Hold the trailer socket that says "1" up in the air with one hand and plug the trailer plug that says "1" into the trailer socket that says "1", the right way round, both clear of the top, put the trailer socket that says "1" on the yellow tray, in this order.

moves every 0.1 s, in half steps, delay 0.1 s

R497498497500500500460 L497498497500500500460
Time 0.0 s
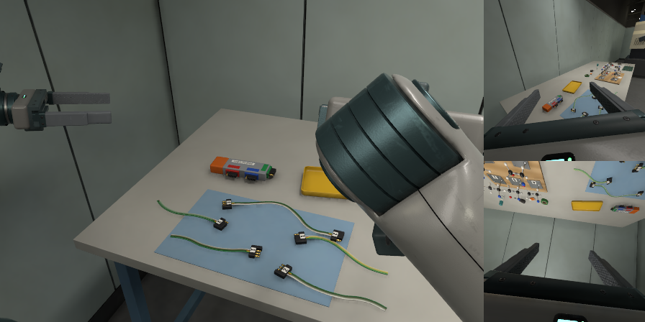C532 R547558361543537582411501546128e563591263 L423585448594516529530491405128e330651405

R497508500500500503460 L501502496501500501460
R497526506499502507460 L507508493500502503460
R497556514496504516460 L517516489501506507460
R496586521493506524500 L528524483500508511462
R496608527493508530500 L540532478501510516500
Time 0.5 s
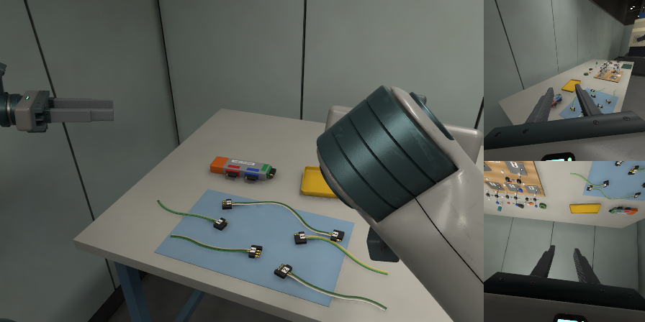C532 R547565362542541581412496547048e563594264 L425587446595518527529492405048e331651406

R496622530491508534500e489570514 L548538472501512518500
R496626533489510537500e489558506 L554544469501514521500
R494622534487512538500 L557548466500514523500
R493612538484514538500 L558550465501514524500
R489600542481514538500e503502528 L560550466501514524500
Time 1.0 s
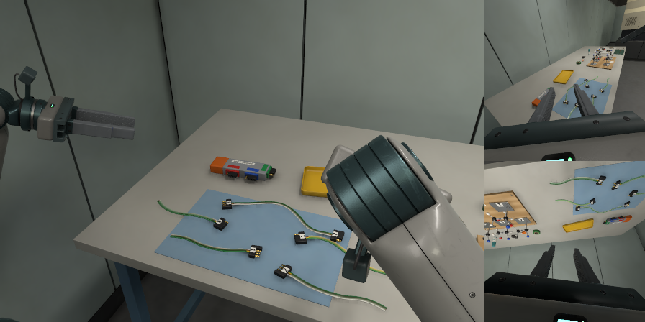C532 R547591370534557575419477554048e561608268 L437597440593532518521497402048e335648408

R489586545477514537500e507496550 L558550468501516524500
R486574545476514535500e507498566 L558550468501516524500
R486564545476514535500e505492571 L557550466501516524500
R484558547476516532500e505488571 L557550466503514523500
R483552545476516532500e501488578 L555548465501514521500
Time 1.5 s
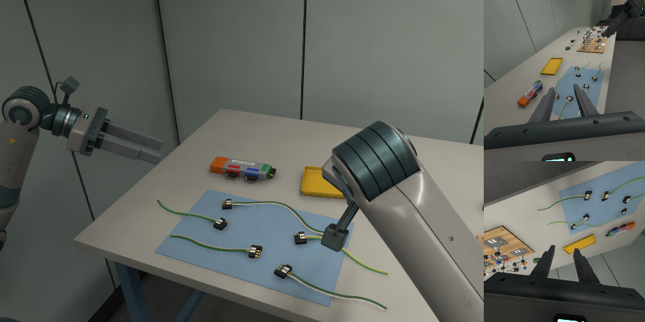C532 R545610380523577560434467568048e562608278 L450608433587549508509501400048e344645411

R483546545474516531500e498492583 L557548466501514521500
R481542547473516532500e497496582 L557548466501516524500
R483540548473516532500e493494583 L555550468501516524500
R481538547473516532500e491492579 L555548468501514524500
R480536545474516531500e488492576 L555550468501514521500
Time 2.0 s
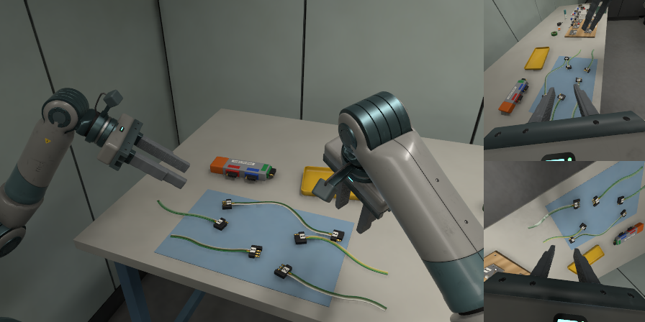C532 R542621391508591540452468582048e562606296 L463620426578563500497503400048e355641413

R479534547474516531500e487488575 L555548468501514521500
R479534547473516530500e486486573 L552548468501514521500
R479536547472516531500e484484572 L554548469501514521500
R479538547474516531500e481486572 L554550469501514521500
R477538548474516531500e481484564 L552552470501512521500
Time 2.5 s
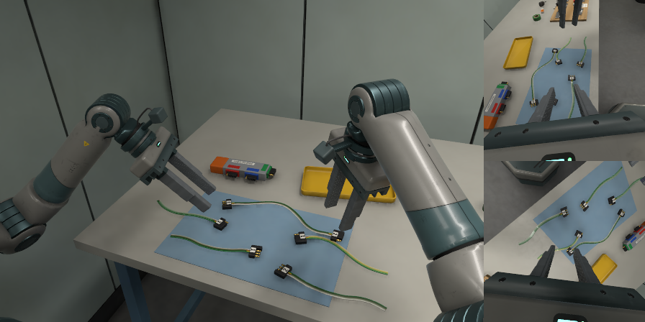C532 R538629401488597520470477592048e559603312 L476631419566575493486502401048e367637414

R476538547474518531500e479484566 L552552470503512520500
R473542547474518531500e476486566 L551552472503510517500
R472546548476518532500e471494568 L548552475501510516500
R469552548477518531500e466508568 L543548478501508513500
R466558545480516531500 L535540482501508510500
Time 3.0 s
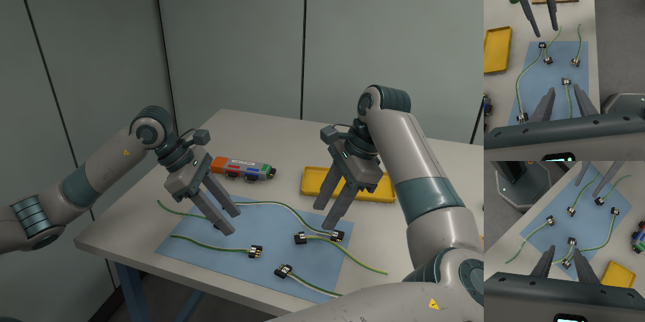C532 R533639412465594504486491599048e555600326 L488643413553584488477501403048e380634411

R469554537483514525500 L527530485501506507500
R474542525489510520500 L518520490500504506500
R483524517493508510500 L510510493
R490510507 L503504494501500501500
hold
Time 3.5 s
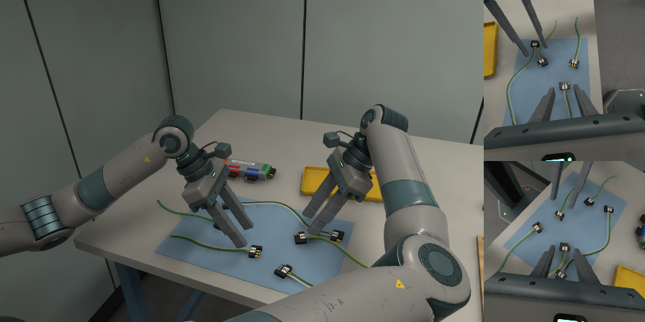C532 R528649419450587498496500600048e548605337 L493649411548587486474499404048e387632409

R497498497500500500500
hold
R499498499
L497498500
hold
L494496500
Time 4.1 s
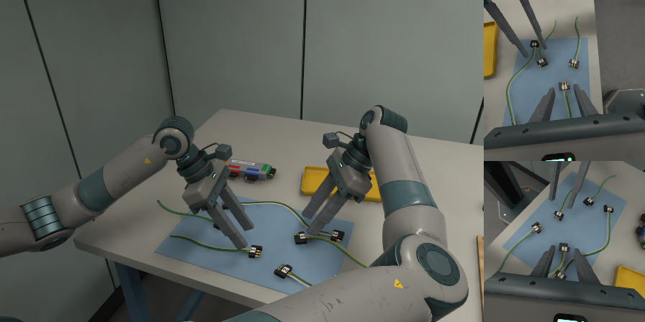C532 R528650419450587498496500600048e548605338 L493649411548587487474500403048e387632409

hold
hold
hold
R496502499 L500502497
R493508499 L503508497
R490520499500498500500 L506520497
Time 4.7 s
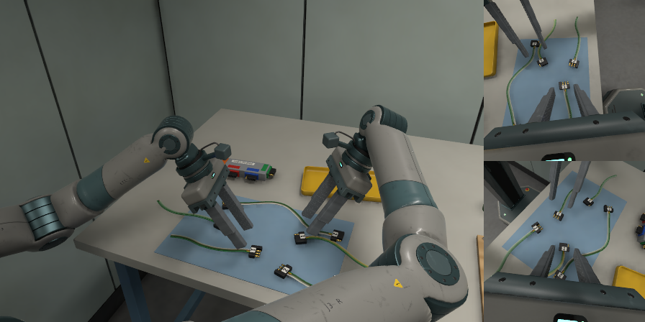C532 R528650419450587498496500600048e548605338 L493649411548587487474500403048e387632409

R487528499 L508530497
R487534499503496500500 L510534496
R486534497 L511534494
R487526499 L510528496
R490518499500498500500 L507520496e507514487
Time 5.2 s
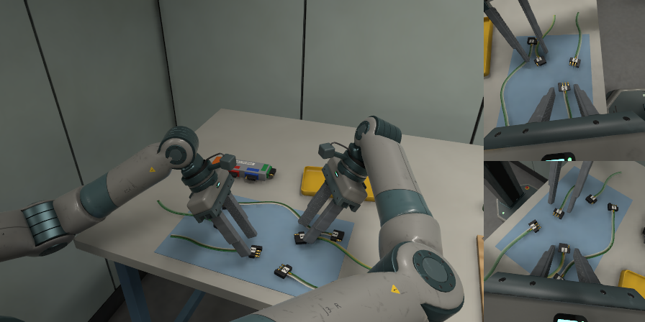C532 R526656419450587497494500600048e547608337 L495656410548587487474500403048e387635407

L501510499
hold
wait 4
R496496499 L499498499
R494496497
hold
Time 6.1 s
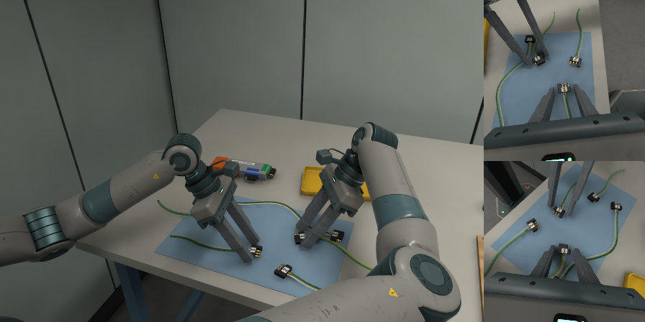C532 R525659419450586497493500600048e546610337 L496659410548587487474500403048e388637406

R497496497
hold
hold
R496496499500500500460 L497498497500500500460
R496496499500500500460 L497498497500500500460
R496498499500500500464 L497498497500500500463
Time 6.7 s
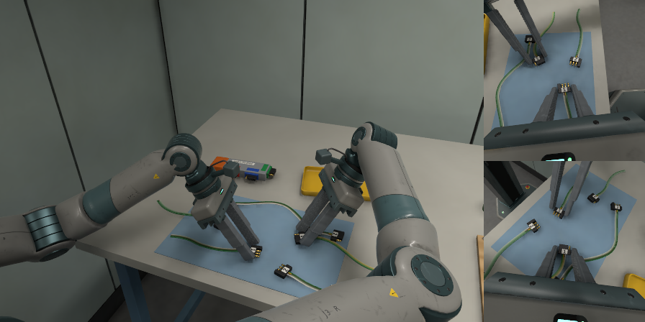C532 R525658419450586497493500600032e547610337 L496659410548587487474500403032e388637406

R499498499 L497498500
hold
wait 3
R497486500501502499500 L499484499
R497470500 L499466499
R496444501504506499500 L499436499501500499500
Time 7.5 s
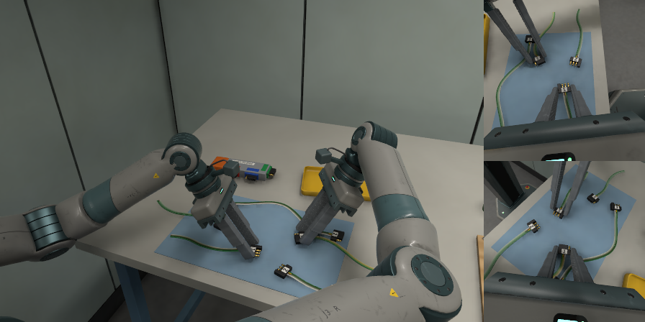C532 R525658419450586497494499600032e547610337 L496658410548587487474500403032e388637406

R492422503508510500500 L497414500504500499500
R484402507514516500500e521468479 L497394511508500497500
R476390515517520500500e521464476 L496386527511500497500
R466386520520524500500 L497388548517500497500
R462386524523528500500 L496396566521500496500e510426527
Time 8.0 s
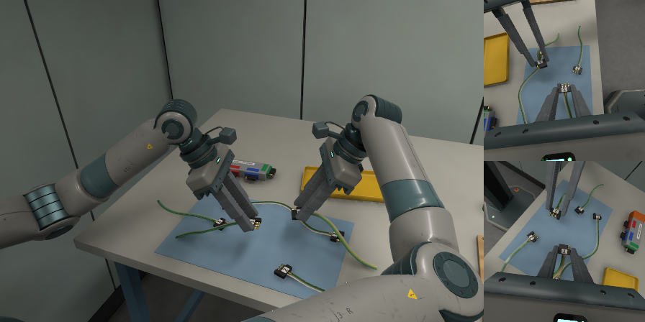C532 R522639422451587510504491599032e550604333 L496638413549587492474505404032e391626411

R460392522523528500500 L497402579525498494500
R462402521521526501500 L497412579525498494500
R462422518518520501500 L507426566523498494500
R462444515513514501500 L514444548517500494500
R467470510 L520468526511500497500
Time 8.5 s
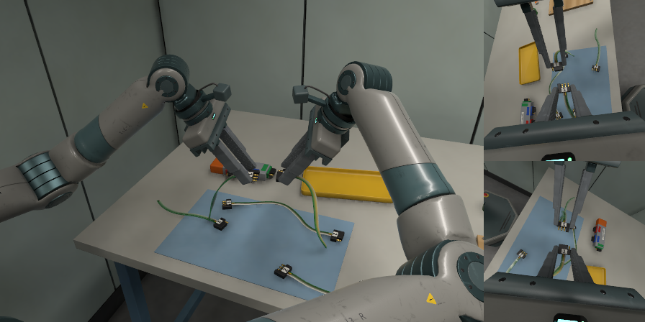C532 R514619427456584532523476594032e554599329 L497619429552585507475522406032e392610416

R473486507 L517484509
L510494499
R492496500
hold
hold
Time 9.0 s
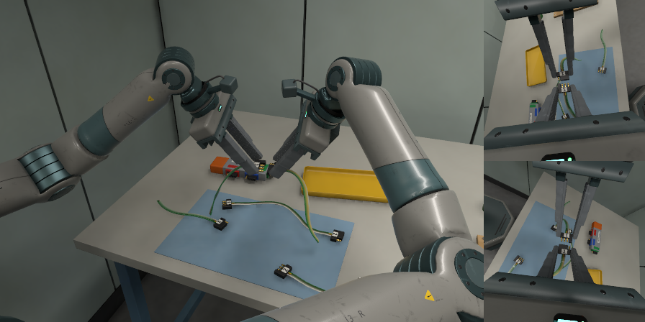C532 R510616428456583535525474593032e553598330 L500616431553584510475526407032e394606416

hold
hold
hold
hold
hold
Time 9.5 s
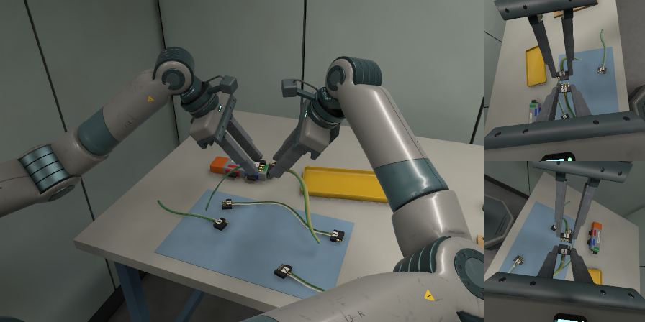C532 R510616428456583535525474593032e553598330 L500616431553584510475526407032e394606416

hold
hold
hold
hold
hold
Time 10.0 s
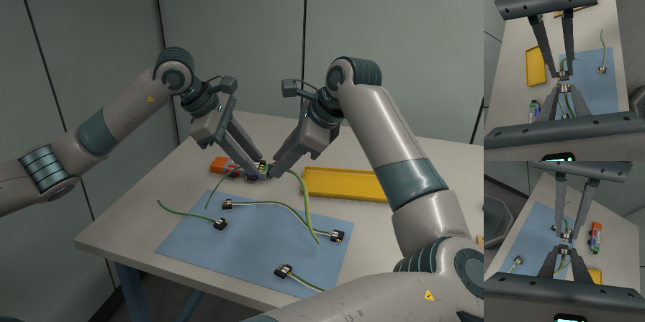C532 R510616428456583535525474593032e553598330 L500616431553584510475526407032e394606416

hold
hold
hold
hold
hold
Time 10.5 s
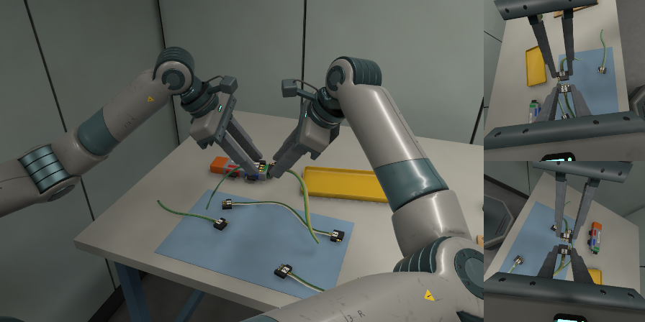C532 R510616428456583535525474593032e553598330 L500616431553584510475526407032e394606416

R494498500 L500498497
R492498500500498500500 L503500497500498500500
R492498500 L503500497
R492498500 L503498497
R489498500 L506496497499500499500
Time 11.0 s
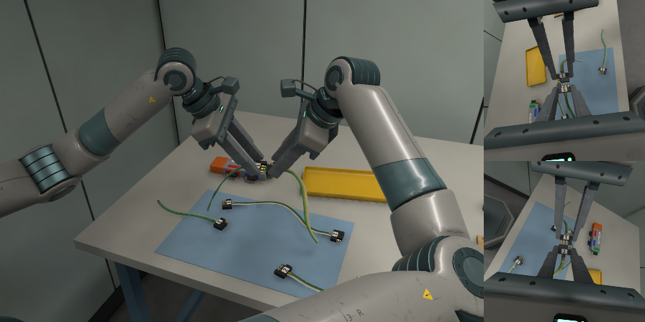C532 R510616428455583534524474594032e553598330 L501617431553584510476526406032e394606416

R487496501 L507496496
R484496501501500501500 L509496494
R482496501 L511496494500502497500
R479496501503498506500 L513496493500502494500
R476494501 L516496493
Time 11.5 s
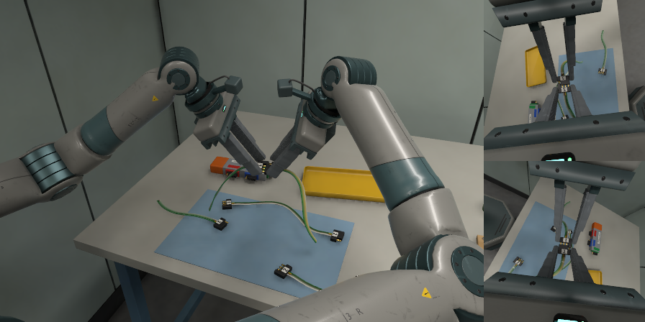C532 R509616428457583534525474593032e553598331 L502616431552585509476525406032e396605416

R475494503 L517496492
R472496503 L518496490499500493500
R472496503
hold
hold
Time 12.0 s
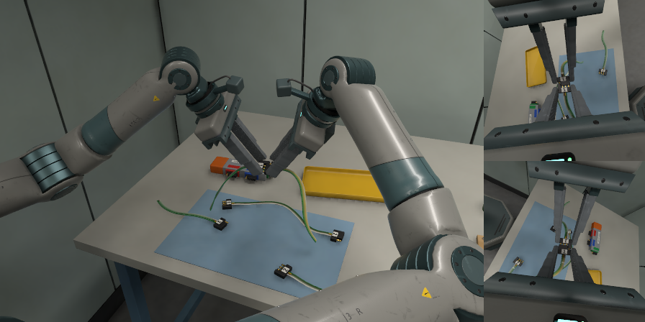C532 R509616429457583535525474593032e553598331 L502616431552585510476525406032e396605415

L518496490499498490500
L518496490499494490500
hold
hold
L517496492500508494500
R472498503 L517496492500516497500
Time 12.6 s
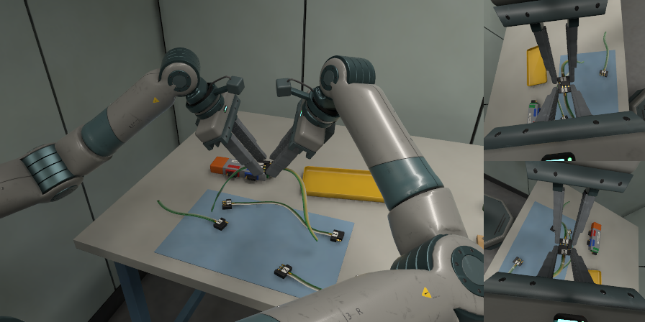C532 R509616429457583535525474593032e553598331 L503616430552584511479525406032e396605415

L517496492500516497500
L516496490
L514496489500502492500
R479498501 L510496490500494492500e504518493
R483498500501496504500 L506496492e504520493
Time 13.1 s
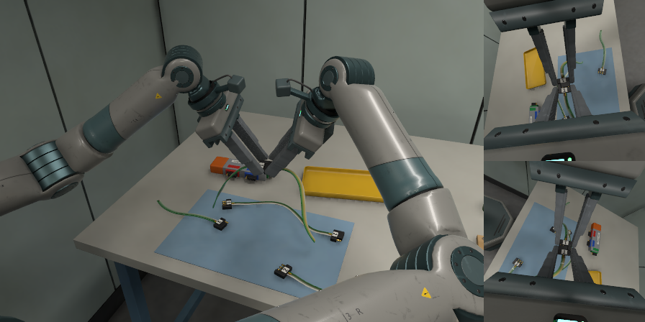C532 R508616429457583535525474593032e553598331 L503616431552585508473525407032e396604415

R489498500500496503500 L503498494499496496500
R497500497499498501500 L497498497499500499500
R503500497499500499500 L490498499500500500500
R504500496 L489498500
L489498500501500501500
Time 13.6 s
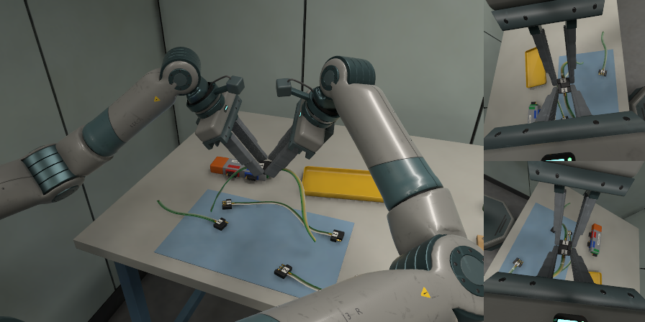C532 R508616429456583534524474594032e553598331 L503617430553584509476525406032e396606415

hold
hold
hold
hold
hold
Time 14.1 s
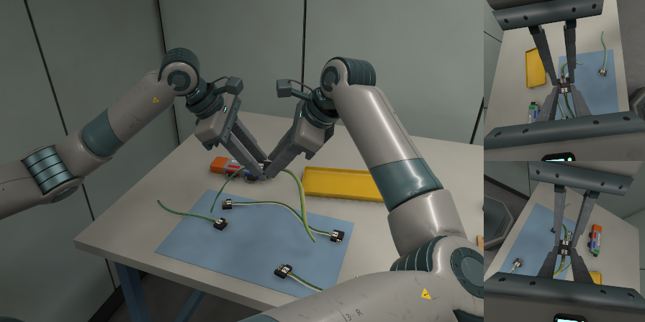C532 R508616428455582534524474594032e553599331 L503617430553584509476525406032e396606415

hold
hold
R503498497 L493496501501500501528
R500498500499500499500 L494496500
R497496500500500500500 L497496500500500500500
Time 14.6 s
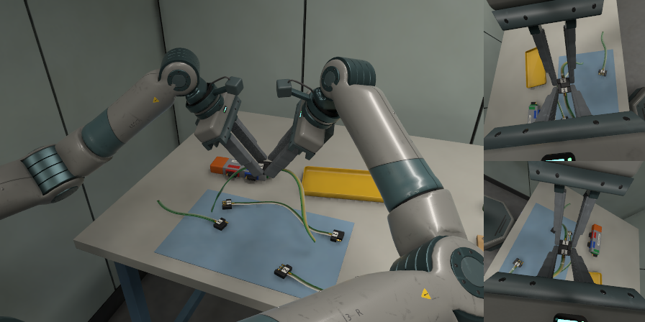C532 R508616428456583534524474594032e553599331 L502617430553584509476525406040e396606415

hold
L499498499
hold
hold
hold
